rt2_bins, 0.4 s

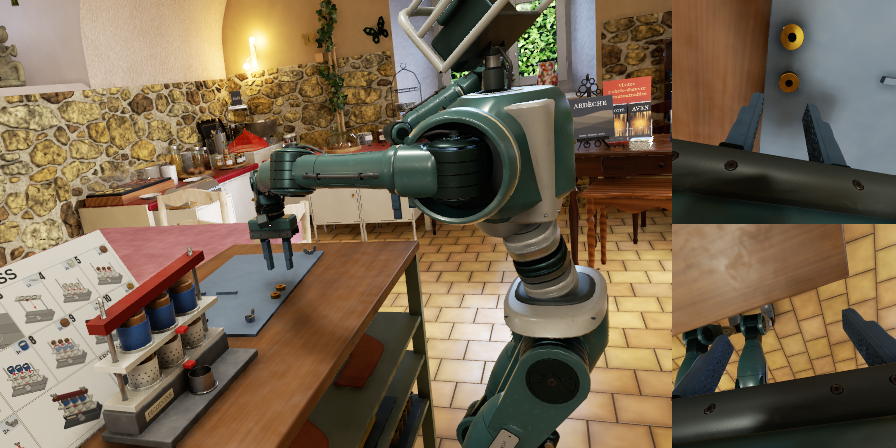R 349 -330 982, 0 0 -100, 0 -100 0, 110. L 568 -9 930, 0 0 -100, 99 13 -1, 40. Base. Camera -175 1058 1341, 46 -85 -25, -89 -44 -13

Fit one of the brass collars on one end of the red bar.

0 128 128 128 128 128 128 0 129 133 115 128 128 128 171 128 128 128
